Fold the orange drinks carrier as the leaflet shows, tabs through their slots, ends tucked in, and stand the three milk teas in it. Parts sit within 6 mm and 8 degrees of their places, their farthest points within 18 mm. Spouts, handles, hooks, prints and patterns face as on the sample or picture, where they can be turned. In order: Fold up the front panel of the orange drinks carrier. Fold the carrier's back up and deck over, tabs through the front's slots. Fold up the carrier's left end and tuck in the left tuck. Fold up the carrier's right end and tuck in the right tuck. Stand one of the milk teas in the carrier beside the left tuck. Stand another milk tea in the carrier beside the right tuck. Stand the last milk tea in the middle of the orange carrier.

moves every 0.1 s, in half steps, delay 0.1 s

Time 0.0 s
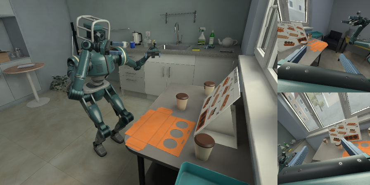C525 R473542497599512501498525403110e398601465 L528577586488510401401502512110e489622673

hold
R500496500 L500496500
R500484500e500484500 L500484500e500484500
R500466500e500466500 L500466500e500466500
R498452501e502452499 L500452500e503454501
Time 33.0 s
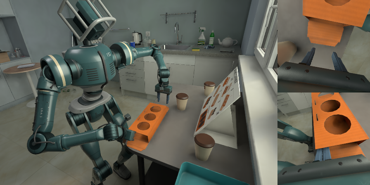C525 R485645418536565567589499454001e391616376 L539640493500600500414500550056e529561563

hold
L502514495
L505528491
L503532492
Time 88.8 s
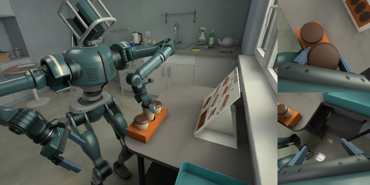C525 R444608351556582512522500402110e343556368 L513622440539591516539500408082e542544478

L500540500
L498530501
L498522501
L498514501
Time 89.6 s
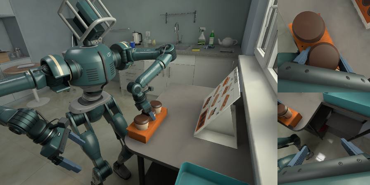C525 R444608351556582512522500402110e343555368 L513631440539591516539500408082e542549477

L500500500500500500520
hold
hold
hold
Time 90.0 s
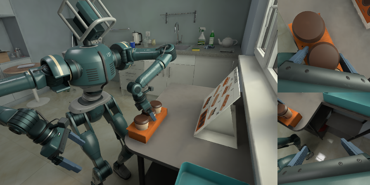C525 R444608351556582512522500402110e343556368 L513631440539591516539499408102e542549477

L497492497501498502508
L489476494
L482456493500500500500
L477440492e490460491
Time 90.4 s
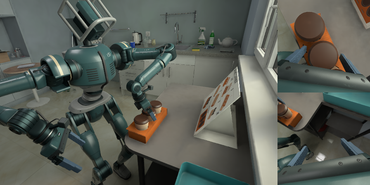C525 R444608351556582512522500402110e343556368 L511627440538591517540500408110e541547476

L485434495
L502438506
L525448522
L545456535
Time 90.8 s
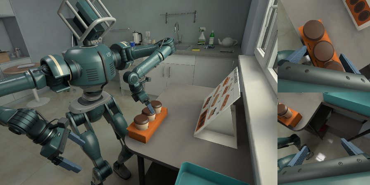C525 R444608351556582513522500402110e343555368 L511614441539591516539500408110e542539480

L562464543
L570466549
L565470546
L550478537
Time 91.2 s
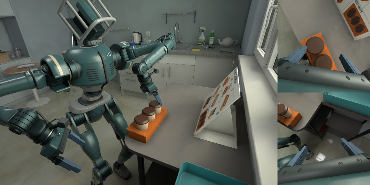C525 R444608351556582513522500402110e343555368 L524606450538591516539500408110e546536499

L531486522
L515494509
hold
hold
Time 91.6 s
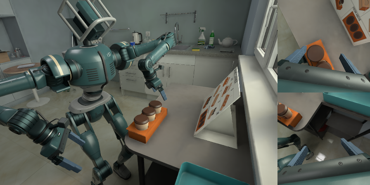C525 R444608351556582512522500402110e343555368 L529605453539591516539500408110e547535505

hold
hold
hold
hold
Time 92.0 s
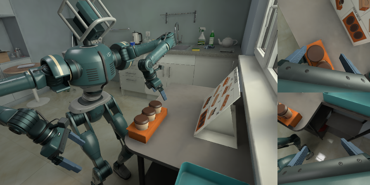C525 R444608351556582512522500402110e343555368 L528605453539591516539500408110e547535505

hold
hold
hold
hold
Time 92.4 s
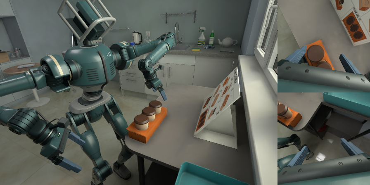C525 R444608351556582512522500402110e343555368 L528605453539591516539500408110e547535505

done
